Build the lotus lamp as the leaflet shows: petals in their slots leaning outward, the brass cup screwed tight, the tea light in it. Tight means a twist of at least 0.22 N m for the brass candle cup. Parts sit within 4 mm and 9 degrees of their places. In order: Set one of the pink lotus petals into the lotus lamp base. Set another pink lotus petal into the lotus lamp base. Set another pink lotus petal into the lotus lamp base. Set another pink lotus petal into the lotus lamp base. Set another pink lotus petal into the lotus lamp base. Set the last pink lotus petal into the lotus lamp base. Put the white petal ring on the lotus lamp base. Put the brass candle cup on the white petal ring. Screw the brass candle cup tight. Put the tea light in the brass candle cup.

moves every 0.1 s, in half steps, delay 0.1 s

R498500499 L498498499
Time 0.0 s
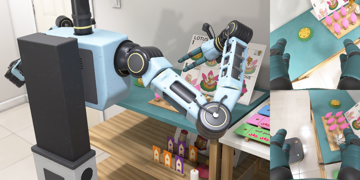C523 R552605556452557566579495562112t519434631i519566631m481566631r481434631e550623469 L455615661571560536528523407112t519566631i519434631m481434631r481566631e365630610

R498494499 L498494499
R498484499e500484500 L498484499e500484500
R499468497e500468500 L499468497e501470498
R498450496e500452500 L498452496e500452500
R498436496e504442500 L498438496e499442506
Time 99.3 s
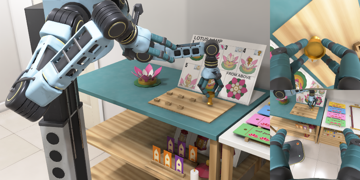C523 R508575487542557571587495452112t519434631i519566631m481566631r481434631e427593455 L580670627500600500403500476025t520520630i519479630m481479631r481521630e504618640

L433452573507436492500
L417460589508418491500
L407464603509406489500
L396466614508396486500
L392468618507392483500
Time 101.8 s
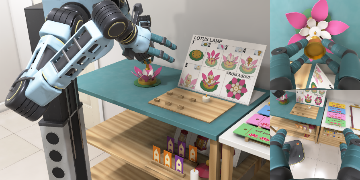C523 R508575487542557571587495452112t519434631i519566631m481566631r481434631e427593455 L509656718502600502545497589025t519520630i519479630m481479630r481521630e506616642

L496534502i502536480m502536480r502465481e530478501
L498518499501494503500i502536480m502536480r502465481
Lt499478491i502536480m502536480r502465481
Li502536480m502536480r502465481
Li502536480m502536480r502465481
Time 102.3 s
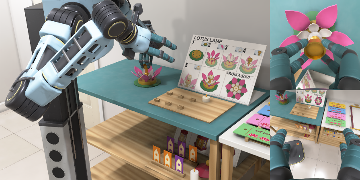C523 R508575487542557571587495452112t519434631i519566631m481566631r481434631e427593455 L508663719500600500529500596025t519521630i519479630m481479631r481521630e513611643

Li502536480m502536480r502465481
L500502500i502536480m502536480r502465481
L500506500i502536480m502536480r502465481e507494499
L502508501i502536480m502536480r502465481e512490500
L502510501i502536480m502536480r502465481e513488501
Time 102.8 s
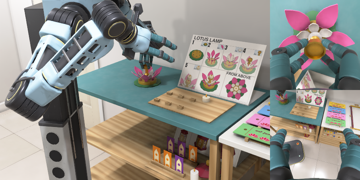C523 R508575487542557571587495452112t519434631i519566631m481566631r481434631e427593455 L509664719500600500529500596025t519521630i519479630m481479631r481521630e514611643

L500510500i502536480m502536480r502465481e511490501
L498510499i502536480m502536480r502465481
L497510501i502536480m502536480r502465481
L497510501i502536480m502536480r502465481
L497510501i502536480m502536480r502465481
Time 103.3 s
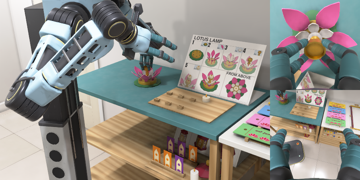C523 R508575487542557571587495452112t519434631i519566631m481566631r481434631e427593455 L509666719500600500529500596025t519521630i519479630m481479631r481521630e515609643

Li502536480m502536480r502465481
Li502536480m502536480r502465481
Li502536480m502536480r502465481
Li502536480m502536480r502465481
Li502536480m502536480r502465481
L500502500500502500500i502536480m502536480r502465481
L500506500500514500500i502536480m502536480r502465481
L499508502500534500500i502536480m502536480r502465481
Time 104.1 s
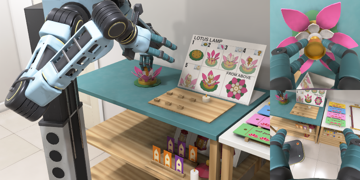C523 R508575487542557571587495452112t519434631i519566631m481566631r481434631e427593455 L509667719500600500530500595025t519521630i519479630m481479631r481521630e515609643

L499508502500570500500i502536480m502536480r502465481
L499508502500602500500i502536480m502536480r502465481
L499508502500626500500i502536480m502536480r502465481
L499508502500636500500i502536480m502536480r502465481
L499508502500640500500i502536480m502536480r502465481e440538500
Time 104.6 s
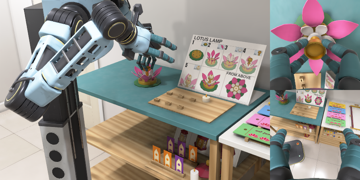C523 R508575487542557571587495452112t519434631i519566631m481566631r481434631e427593455 L509667719500600500578500563025t519521630i519479630m481479631r481521630e511613643

L499508502500642500500i502536480m502536480r502465481
L499508502500642500500i502536480m502536480r502465481
L499508502500642500500i502536480m502536480r502465481
L499508502500642500500i502536480m502536480r502465481
L499506502500642500500i502536480m502536480r502465481
